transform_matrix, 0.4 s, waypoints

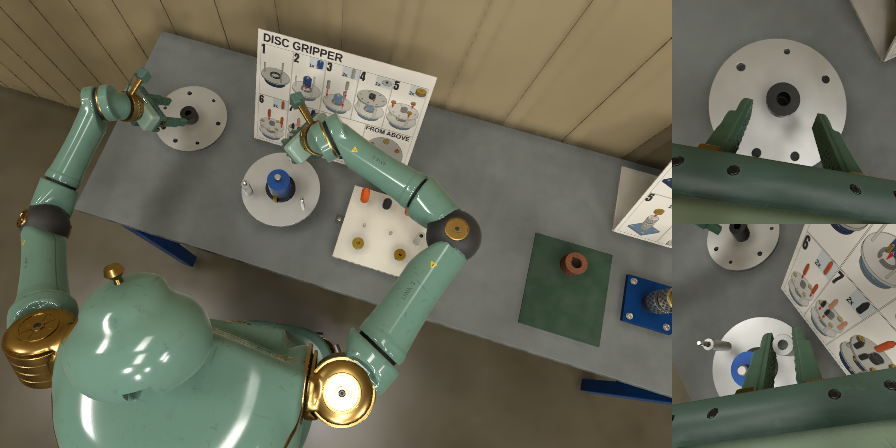R 569 -64 1052, 33 50 -80, 83 -56 -1, 19. L 660 270 935, 43 -41 -81, -70 -71 -2, 65. Base. Camera 106 -219 2007, 28 3 -96, 13 -99 1
right matrix: 0.455 0.828 0.327 0.569 0.658 -0.560 0.503 -0.064 0.600 -0.014 -0.800 1.052; gripper: 0.019
left matrix: 0.567 -0.703 0.429 0.660 -0.575 -0.711 -0.405 0.270 0.590 -0.017 -0.808 0.935; gripper: 0.065
base: 0.000 0.000 0.000

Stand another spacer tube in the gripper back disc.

right matrix: 0.457 0.824 0.336 0.575 0.653 -0.566 0.503 -0.050 0.605 -0.011 -0.796 1.045; gripper: 0.009
left matrix: 0.567 -0.704 0.428 0.660 -0.575 -0.710 -0.405 0.270 0.590 -0.016 -0.808 0.934
